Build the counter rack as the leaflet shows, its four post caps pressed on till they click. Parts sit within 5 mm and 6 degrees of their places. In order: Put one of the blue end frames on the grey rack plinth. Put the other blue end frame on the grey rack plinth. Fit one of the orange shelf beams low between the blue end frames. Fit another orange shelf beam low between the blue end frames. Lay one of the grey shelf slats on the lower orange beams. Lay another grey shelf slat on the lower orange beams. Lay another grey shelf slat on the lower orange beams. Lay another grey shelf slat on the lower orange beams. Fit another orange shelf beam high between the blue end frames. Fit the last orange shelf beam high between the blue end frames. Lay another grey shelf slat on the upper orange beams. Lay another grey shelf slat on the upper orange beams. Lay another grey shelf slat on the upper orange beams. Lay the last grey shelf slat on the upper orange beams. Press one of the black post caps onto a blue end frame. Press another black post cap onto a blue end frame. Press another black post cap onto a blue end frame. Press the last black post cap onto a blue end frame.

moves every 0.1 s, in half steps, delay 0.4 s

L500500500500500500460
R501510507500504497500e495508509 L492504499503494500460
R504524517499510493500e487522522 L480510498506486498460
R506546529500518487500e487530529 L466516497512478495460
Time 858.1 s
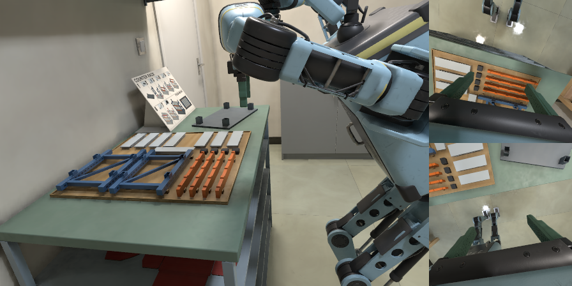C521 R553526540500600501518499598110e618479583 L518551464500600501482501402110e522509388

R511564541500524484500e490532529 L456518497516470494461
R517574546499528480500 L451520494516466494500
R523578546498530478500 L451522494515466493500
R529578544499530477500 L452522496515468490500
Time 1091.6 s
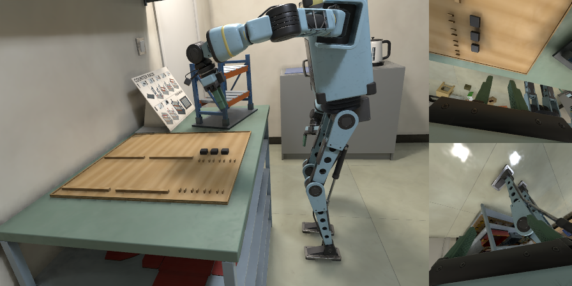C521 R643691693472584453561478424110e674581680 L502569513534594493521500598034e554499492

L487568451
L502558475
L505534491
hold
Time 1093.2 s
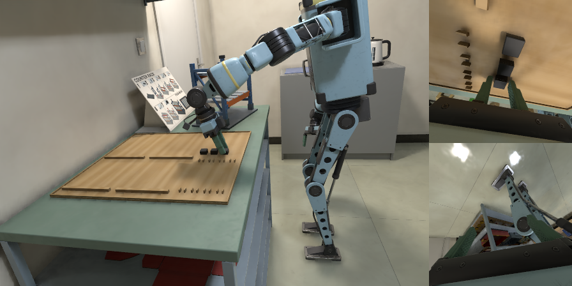C521 R643691693472584453561478424110e674581680 L500602490534594493521499598034e550516498

hold
hold
hold
hold
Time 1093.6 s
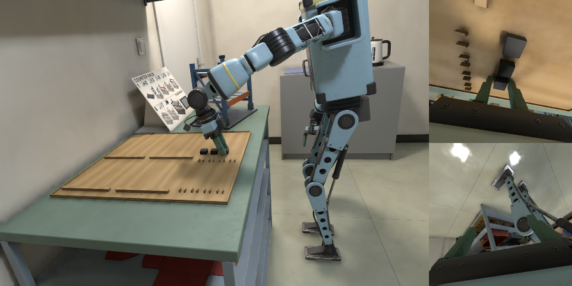C521 R643691693472584453561478424110e674581680 L500602490534594493522499598025e550516498

hold
L501474502
L506450508500502500500
L522446529503512503500e532466455
L538456549505522503500e543472448
L547456562505528503500
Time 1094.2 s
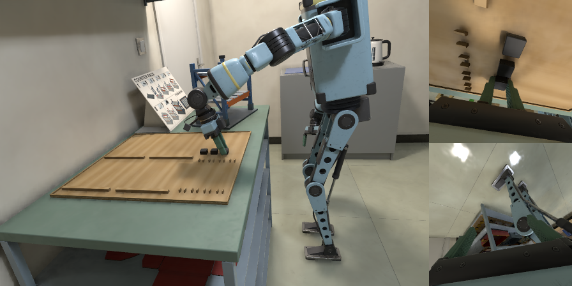C521 R643691693472584453561478424110e674581680 L500601490534594493522500598024e550515497

L555454572505530503500
L558456576507532505500
L560456578507534505500
L561456579505536503500
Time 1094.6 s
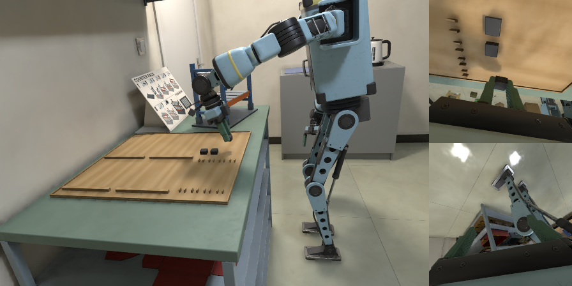C521 R643691693472584453561478424110e674581680 L507590499530595491536498593024e559508487

L560456581504534502500
L558456579503534503500
L557456580503536503500
L557456580503536503500
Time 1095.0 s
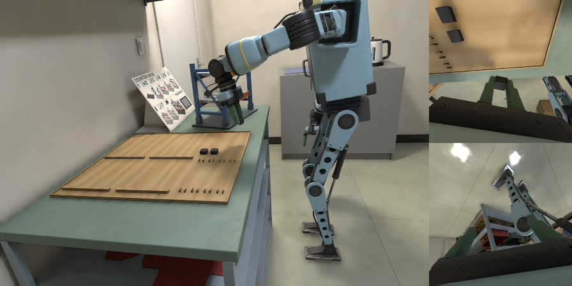C521 R643691693472584453561478424110e674581680 L518581514523597488555497583024e565505482

L554454583503534503500e476478518
L548454585501534502500e460468533
L542454588500534500500e449466545
L534452591498536501500e441466557
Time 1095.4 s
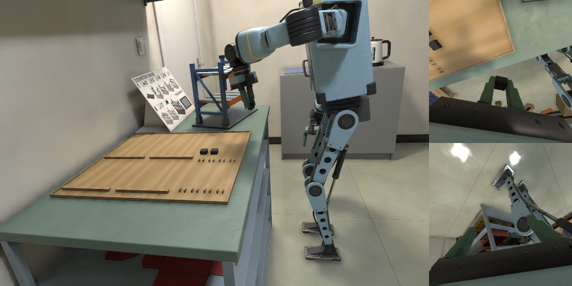C521 R643691693472584453561478424110e674581680 L530571532516597484576498565024e567503480

L530452592498536501500e437466571
L521452594498534501500e439464583
L515452597498534501500e442462593
L508452597498534501500e447460599
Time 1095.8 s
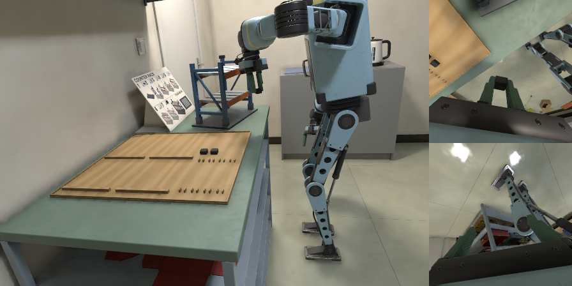C521 R643691693472584453561478424110e674581679 L540561551509598482590500544024e559497487

L503454597497534500500e454462604
L498452598496536501500e464464606
L494452599497536503500e475466607
L491454599496534501500e483468605
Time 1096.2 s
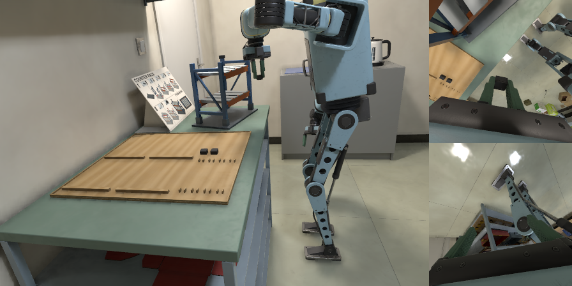C521 R643691693472584453561478424110e674581680 L544549574501598478599502515024e543487510

L491456599494534499500e490472607
L491454599494534502500e503460607
L493454597494534502500e519442604
L493454597493534501500e528446602
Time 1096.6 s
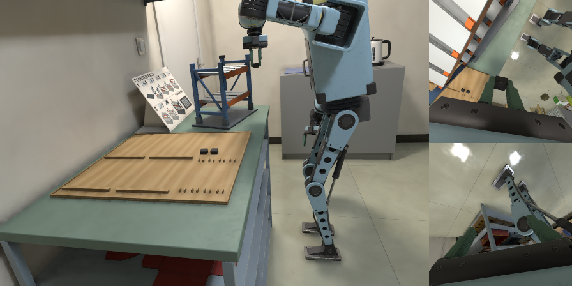C521 R643691693472584453561478424110e674581679 L543539596495597475599503488024e537479534

L493454597493534501500e536450600
L493474582493526501500e532466582
L493500558496518501500e517492558
L494510531
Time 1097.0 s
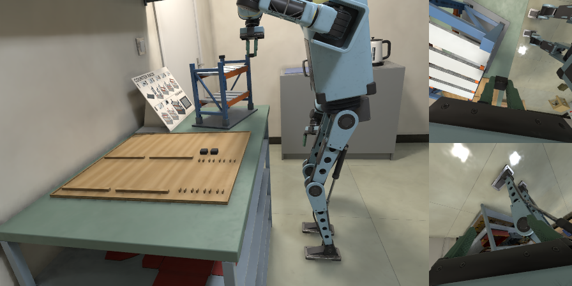C521 R643691693472584453561478424110e674581680 L541528617487595472593502463024e540469557

L498504510501504502500
hold
hold
L498504501
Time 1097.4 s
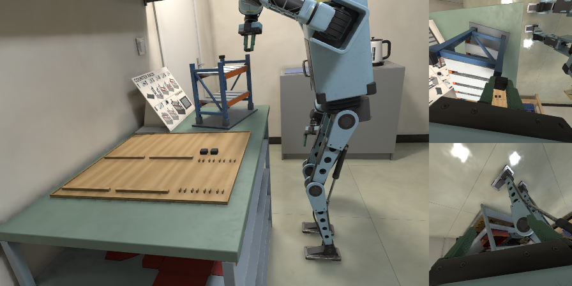C521 R643692693473584453561478424110e674581679 L540526630483594471586500450024e544465570

L496506501499498498500
L493508501
L494510502
L498514501
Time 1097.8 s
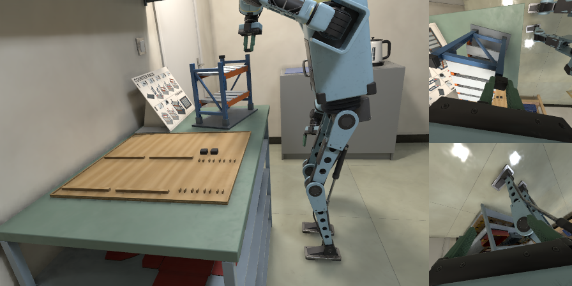C521 R643691693472584453561478424110e674581679 L540526631482594471586501449024e544465571

L500516500
L499512498
hold
hold
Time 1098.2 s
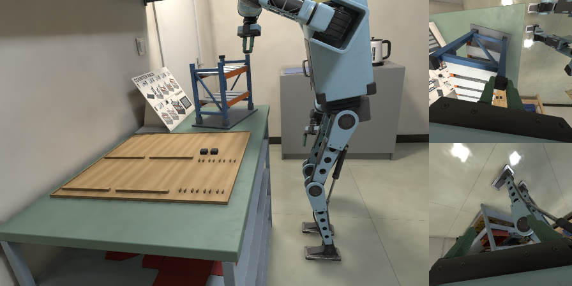C521 R643691693472584453561478424110e674581679 L538528631483594471586500450024e544467572

hold
hold
hold
L500506500
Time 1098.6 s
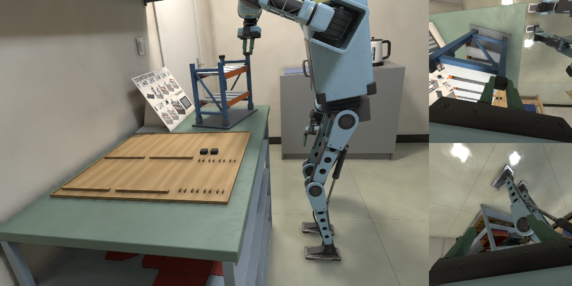C521 R643691693472584453561478424110e674581679 L538530631483594471586500450024e543468572

L500514500
L500518500
L500518500
L502518499
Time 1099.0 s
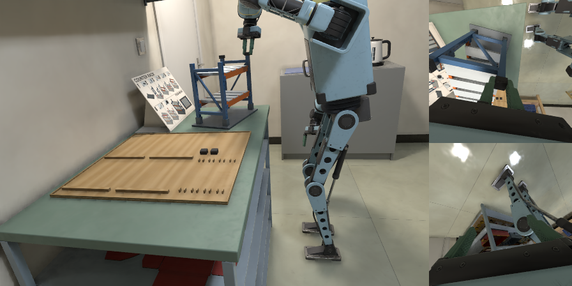C521 R643691693472584453561478424110e674581679 L538530631483594471586500450024e543468572

L502516499
L502510499
L500504497
L500498497
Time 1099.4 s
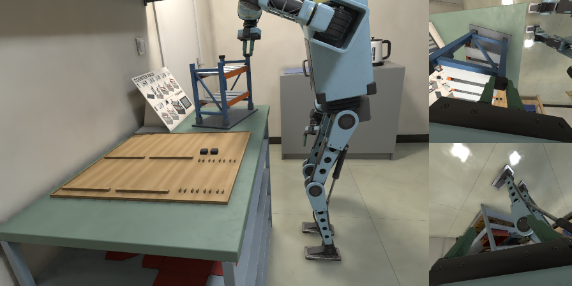C521 R643691693472584453561478424110e674581679 L538532631483594471586500450024e543469572

L502494499
hold
hold
hold
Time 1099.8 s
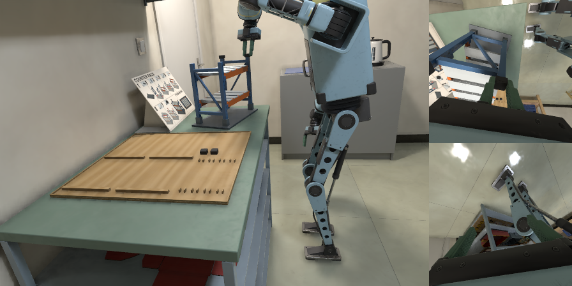C521 R643691693473584453561478424110e674581679 L538532631483594471586500450024e543469572

hold
L500496500500500500513
L502498499
hold
hold
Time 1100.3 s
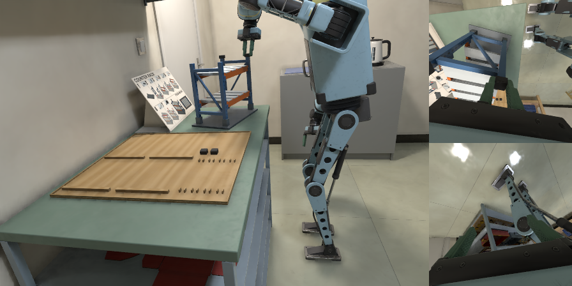C521 R642691693472584453561478424110e674581679 L538532631484594471586500450024e543469572

hold
hold
hold
hold
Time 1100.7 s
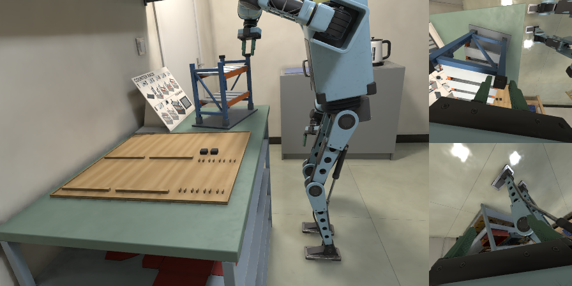C521 R643691693472584453561478424110e674581679 L539531631484594471586500450037e543468571

L499476496
L494454487502498499497
L483462454505486503500
L472484419509474505500
L465496399509468505500e490490391
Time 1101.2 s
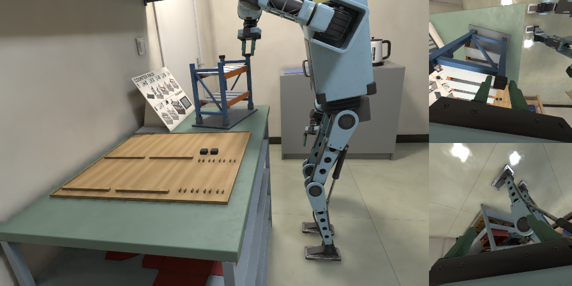C521 R643691693472584453561478424110e674581679 L539531631484594471586499450037e543468572

L462500396509466505500e496494389
L465500399509466505500e501502389
L465502399509466505500e507508390
L465500399509466505500e517506392
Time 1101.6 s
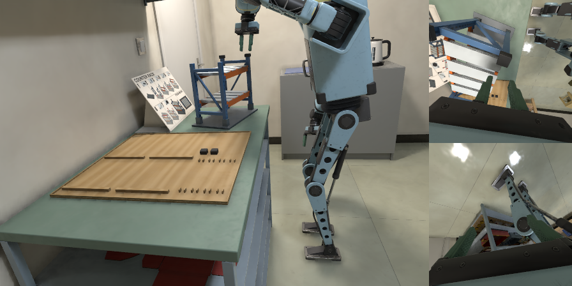C521 R643691693472584453561478424110e674581680 L534524619485595474592504461034e542465560

L464504397510466502500
L464506397508466504500
L465510399508468504500
L466518400508466504500
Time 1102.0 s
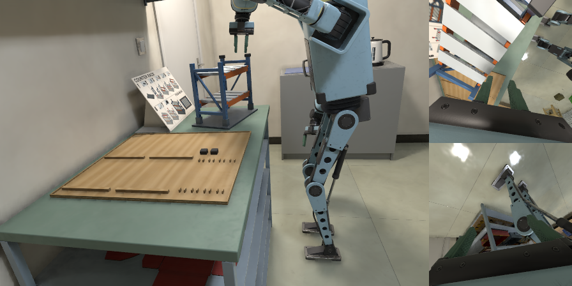C521 R643691693472584453561478424110e674581680 L526525593487597478599511490034e543465530

L465526402508466504500
L465534405508466504500e535536426
L466542406507466502500e536536434
L467548410507466502500e533536443
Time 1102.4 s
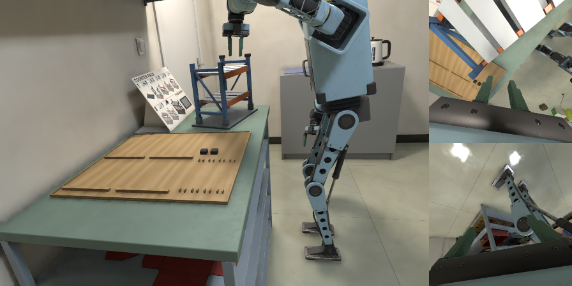C521 R643691693472584453561478424110e674581680 L518527571490598482598513516034e549472509

L469556413507466502500
L470560418508466504500
L470568421508466501500
L470570423507466499500
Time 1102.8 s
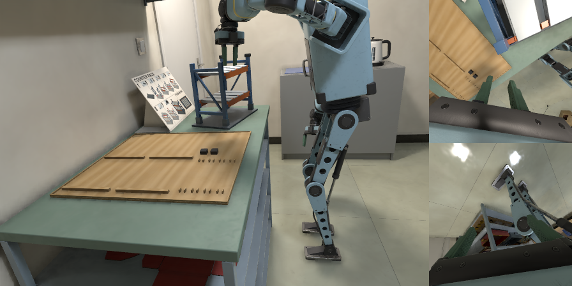C521 R643691693472584453561478424110e674581680 L512535552493599486591513539034e555478497

L471572425506466501500
L471574425507464502500
L471572425507464502500
L473572424507466499500e508520491
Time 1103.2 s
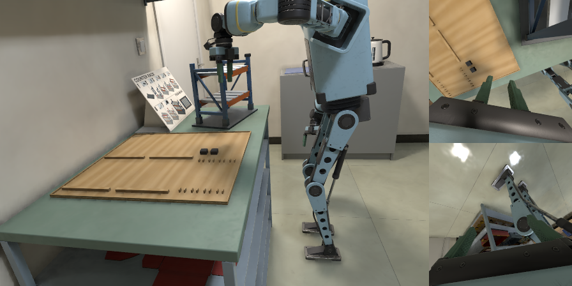C521 R643691693472584453561478424110e674581680 L505551532496599490576509564034e562489485

L471572425507466499500
L473572427506466501500
L473572427504466499500
L473574427506466498500
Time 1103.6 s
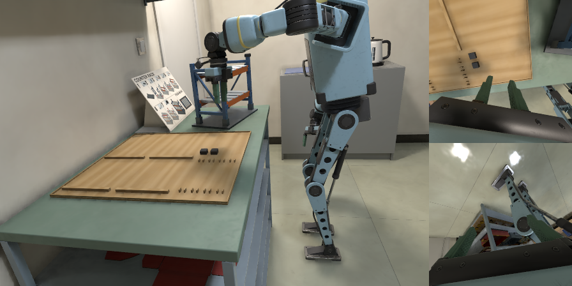C521 R643691693472584453561478424110e674581680 L499567515498600495556506583034e565496482

L474572431506466498500
L482568453503478500500
L491558476500490500500
L496534493
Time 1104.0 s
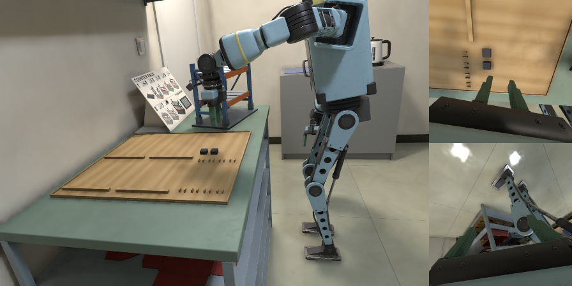C521 R643691693472584453561478424110e674581679 L493583499501600499533501595034e563501484

hold
L498500501
hold
L500502500
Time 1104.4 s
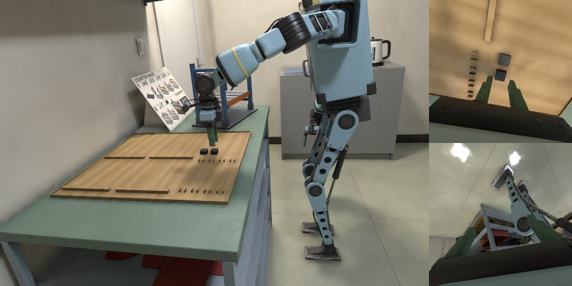C521 R643691693472584453561478424110e674581679 L491595492502600500522499598034e559506487

L500508500501500502500
L501516502
L500528500
L498534501498500501500
L500530500
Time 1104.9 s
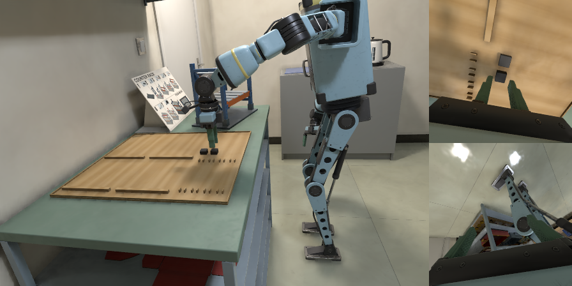C521 R643691693472584453561478424110e674581679 L490595492501600500522500598034e559507487

L500520500
hold
hold
L500500500500500500466
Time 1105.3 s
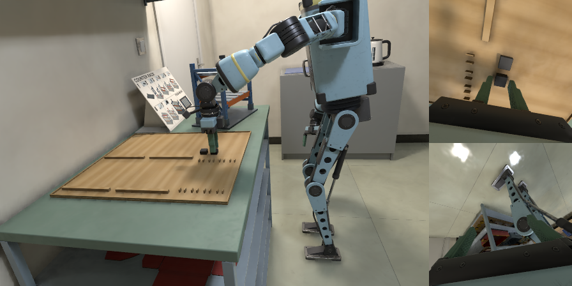C521 R643691693472584453561478424110e674581679 L490601492500600500522500598034e558509488

hold
hold
hold
hold
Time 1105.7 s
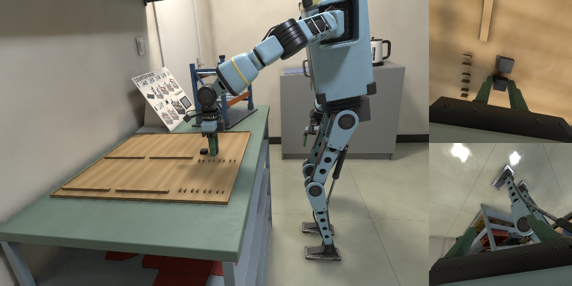C521 R643691693472584453561478424110e674581679 L490603492500600500522500598034e557511489

hold
L500476503e503482497
L498452507500498500500
L495438528500490500500
L493440550502480499500
L485434567500474500500
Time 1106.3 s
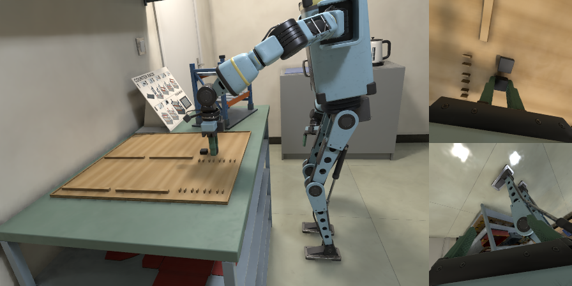C521 R643691693472584453561478424110e674581679 L490603492500600500522500598024e557511489

L485434575500472500500
L484434581500470500500
L486434580500470500500
L486434580499470498500
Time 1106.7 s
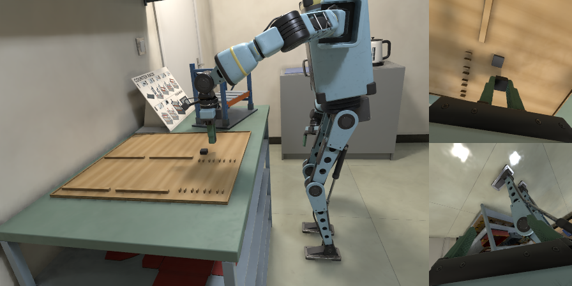C521 R643691693472584453561478424110e674580680 L489590500500600500512500599024e558503488

L486434580502470499500e473466533
L484436581502470499500
L486436580500470500500
L484434578500470500500
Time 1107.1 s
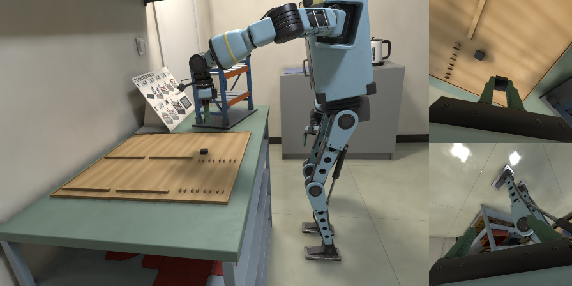C521 R643691693472584453561478424110e674580680 L485575517499600500489500599024e553497493

L484434578500470500500
L486436580500470500500
L484434581500470500500
L483434579502470499500
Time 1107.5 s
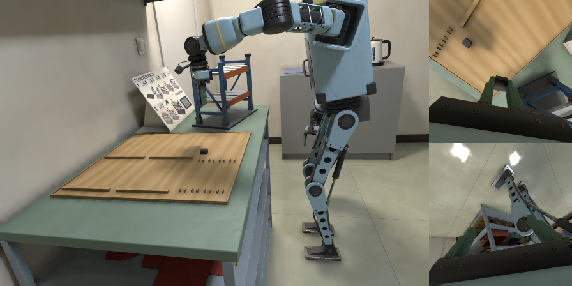C521 R643691693472584453561478424110e674581680 L482563532500600500469500595024e549491499

L486436580502470499500e480464566
L486436580500472500500
L484434581498472501500
L484438581500470500500
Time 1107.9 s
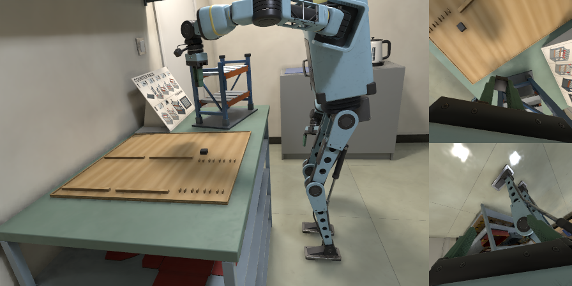C521 R643691693472584453561478424110e674581680 L479548550500600500448500586024e544485510

L484438581501470502500
L484444584501470502500
L486456582500472500500
L489496559500480500500
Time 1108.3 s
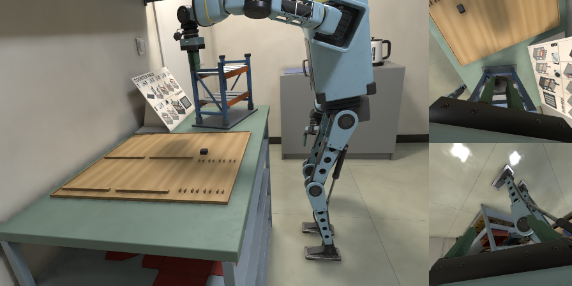C521 R643691693472584453561478424110e674580680 L475534567500600500431500572024e539478526

L493532526500488500500
L497532503
hold
hold
